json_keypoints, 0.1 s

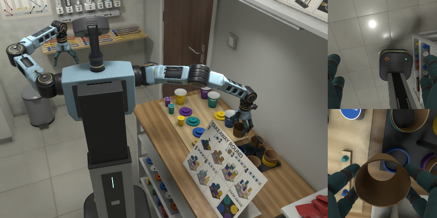R -101 -713 159, 1 0 -100, -95 -32 -1, 59, tips 19 -38 131, 19 38 131, -19 38 131, -19 -39 132. L 524 181 329, 0 0 -100, 0 -100 0, 112, tips 19 66 131, 19 -66 131, -19 -66 131, -19 66 131. Base. Camera -1175 -10 1207, 77 -20 -61, -23 -97 2
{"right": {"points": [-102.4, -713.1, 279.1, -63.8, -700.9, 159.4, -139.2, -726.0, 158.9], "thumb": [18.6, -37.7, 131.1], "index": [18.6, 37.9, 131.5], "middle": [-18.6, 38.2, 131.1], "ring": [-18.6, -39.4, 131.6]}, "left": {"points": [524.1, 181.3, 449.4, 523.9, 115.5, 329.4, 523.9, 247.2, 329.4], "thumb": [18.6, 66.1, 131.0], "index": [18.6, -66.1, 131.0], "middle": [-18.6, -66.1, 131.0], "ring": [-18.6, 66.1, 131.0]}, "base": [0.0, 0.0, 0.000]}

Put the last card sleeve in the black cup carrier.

{"right": {"points": [-142.5, -710.3, 241.5, -111.6, -700.6, 121.5, -173.5, -720.7, 121.5], "thumb": [18.6, -35.9, 131.0], "index": [18.6, 35.1, 131.4], "middle": [-18.6, 35.1, 131.2], "ring": [-18.6, -37.8, 131.5]}, "left": {"points": [523.9, 180.9, 449.5, 523.8, 115.2, 329.4, 523.7, 246.9, 329.6]}}
